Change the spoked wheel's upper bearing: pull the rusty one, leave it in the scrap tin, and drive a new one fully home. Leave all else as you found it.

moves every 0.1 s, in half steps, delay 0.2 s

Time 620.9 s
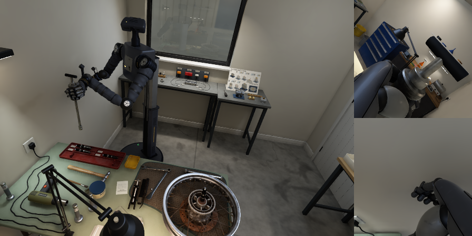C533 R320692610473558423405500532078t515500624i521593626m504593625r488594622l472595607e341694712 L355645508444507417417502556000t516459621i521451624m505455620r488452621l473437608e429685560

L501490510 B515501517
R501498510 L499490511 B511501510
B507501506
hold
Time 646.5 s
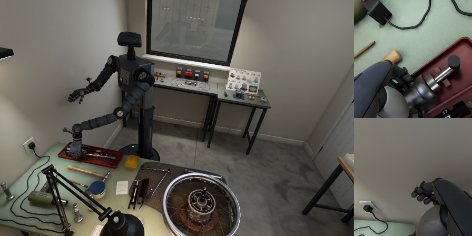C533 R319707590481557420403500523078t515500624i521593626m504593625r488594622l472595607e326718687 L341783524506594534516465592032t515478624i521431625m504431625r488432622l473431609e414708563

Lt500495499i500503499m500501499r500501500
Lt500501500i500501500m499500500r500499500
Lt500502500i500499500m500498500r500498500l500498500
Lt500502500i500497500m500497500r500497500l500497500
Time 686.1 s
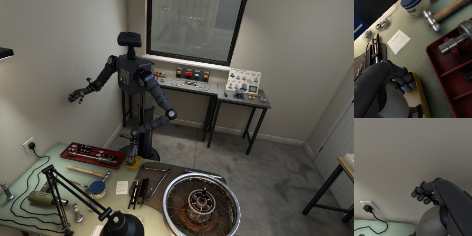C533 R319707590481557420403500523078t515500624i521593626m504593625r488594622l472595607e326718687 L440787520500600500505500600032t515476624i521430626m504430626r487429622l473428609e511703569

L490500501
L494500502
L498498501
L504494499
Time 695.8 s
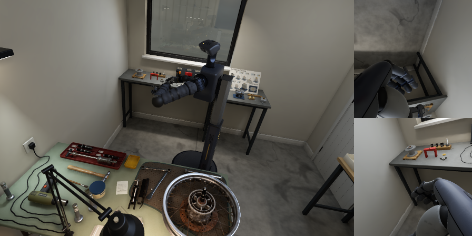C533 R494707724419557489487500599078t515500624i521593626m504593625r488594622l472595607e588718753 L463708679432500573500400500032t515476624i521430626m504430626r487429622l473428609e484680574

B434493581
B436493577
B438494571
B442494566
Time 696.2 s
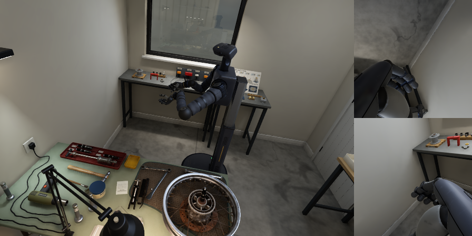C533 R507707687424557469462500593078t515500624i521593626m504593625r488594622l472595607e590719740 L488708636416500554500400500032t515476624i521430626m504430626r487429622l473428609e534680540

B447495559
B453496551
R497502505 L497502503 B460496542
L496502506 B468497535
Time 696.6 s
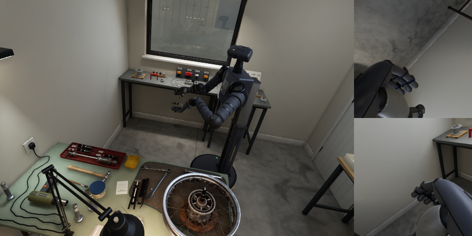C533 R525707661432557454444500583078t515500624i521593626m504593625r488594622l472595607e595719729 L517707607407500535500400500032t515476624i521430626m504430626r487429622l473428609e584680521

B476497524
B485498513
R494502502 L494502502500500500500 B494498504
B503498504
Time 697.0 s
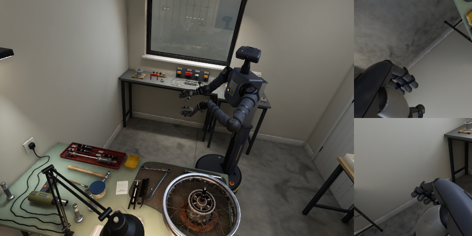C533 R536706649437557447435500576078t515500624i521593626m504593625r488594622l472595607e599718724 L534707595403500525500400500032t515476624i521430626m504430626r487429622l473428609e613680516

B510498514
B516499530
L498502494 B521499545
R500500494 B527500555
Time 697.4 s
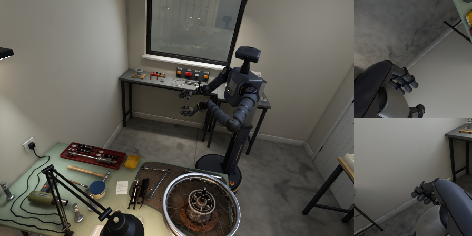C533 R534707648438557446435500576078t515500624i521593626m504593625r488594622l472595607e598718723 L532708595403500524500400500032t515476624i521430626m504430626r487429622l473428609e613681516

B532501564
R497502497 L497502497 B537502574
B541503580
B545503584
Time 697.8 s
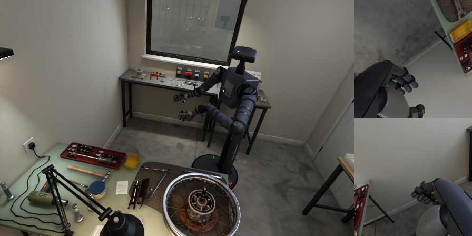C533 R522707627446557438425500566078t515500624i521593626m504593625r488594622l472595607e577718712 L528708573401499511500400500032t515476624i521430626m504430626r487429622l473428609e618680508

R501500496 B547504586
L501500497 B548505589
B549505589
B549505585
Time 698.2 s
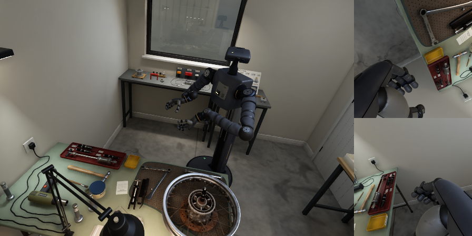C533 R509707589462557428412500547078t515500624i521593626m504593625r488594622l472595607e545719686 L527708538401500487500400500032t515476624i521430626m504430626r487429622l473428609e630680496

B548505582
B545505578
B542505571
B538505563
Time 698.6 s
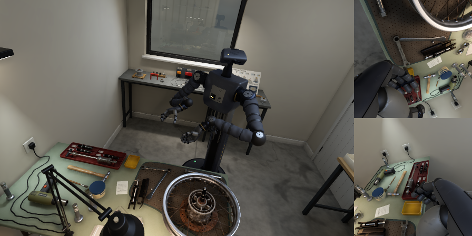C533 R506707546481557420403500524078t515500624i521593626m504593625r488594622l472595607e517719649 L536708501407500464500400500032t515476624i521430626m504430626r487429622l473428609e646680486

L503498503 B534504553
R501498504 L501498504 B529503542
B523503532
L497498505 B516503524
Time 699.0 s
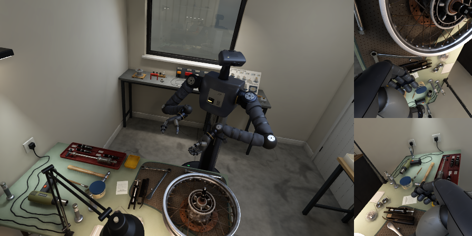C533 R511707517495558418400500506078t515500624i521593626m504593625r488594622l472595607e501719614 L548708478415500448501400500032t515476624i521430626m504430626r487429622l473428609e661680482

R500498506 B510502513
hold
L499498504
hold
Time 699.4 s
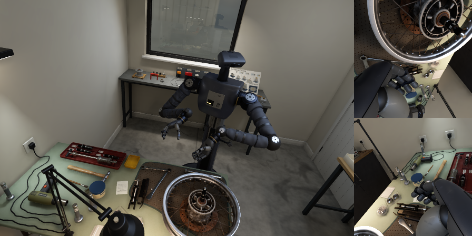C533 R513707503501558418400500498078t515500624i521593626m504593625r488594622l472595607e497719600 L553708467419500441501400500032t515476624i521430626m504430626r487429622l473428609e666680480

hold
R499500498
hold
hold
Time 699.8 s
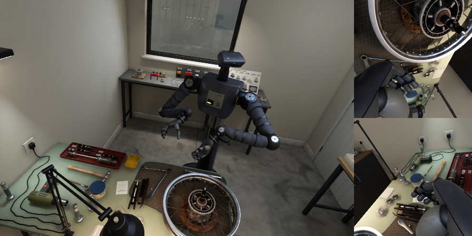C533 R513707504501557418400500499078t515500624i521593626m504593625r488594622l472595607e496718600 L553708468419500442501400500032t515476624i521430626m504430626r487429622l473428609e665681479

hold
B500500500
R500506500 L500506500
R500520500e501518502 L500520500e500518500
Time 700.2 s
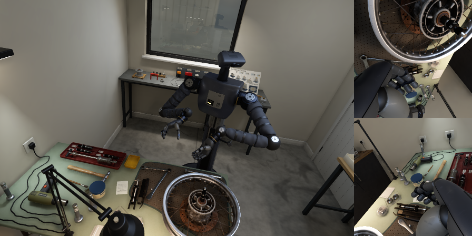C533 R513707503501557418400500498078t515500624i521593626m504593625r488594622l472595607e496718600 L553708467419500441501400500032t515476624i521430626m504430626r487429622l473428609e666681479

R500536500e500536500 L500536500e500536500
R500542500e499544498 L500542500e500544500
R500536500e499542496 L500536500e500540500
R500524500e501530496 L500526500e499528498
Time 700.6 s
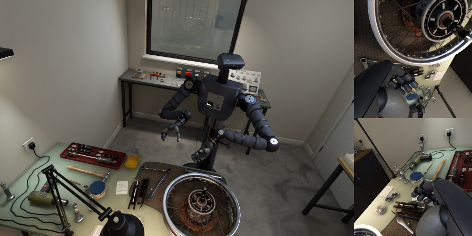C533 R513713504501557418400500498078t515500624i521593626m504593625r488594622l472595607e496722600 L553714467419500441501400500032t515476624i521430626m504430626r487429622l473428609e666685480

R500510500
hold
hold
hold
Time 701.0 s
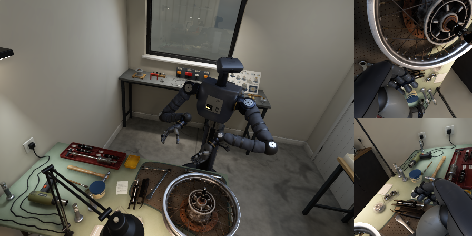C533 R513717503501557418400500498078t515500624i521593626m504593625r488594622l472595607e496729600 L553718467419500441501400500032t515476624i521430626m504430626r487429622l473428609e666691479

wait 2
Rt500498500i499503500m500491499r500497500
Rt500494501i497507500m500473490r500480495l502488503
Rt500490500i495510499m501455468r501455478l505460498
Rt500490499i495509498m502461454r502451454l507445475
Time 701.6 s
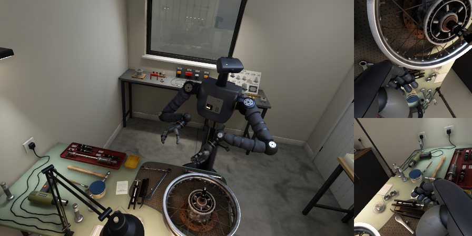C533 R513717503501557418400500498078t515500624i521593626m504593625r488594622l472595607e496729600 L553718467419500441501400500032t515476624i521430626m504430626r487429622l473428609e666691479

Rm502478462r502469452l505459455
Rm501494480r501490471l502483456
Rl500500477
Rm500500498r501500498l500502493
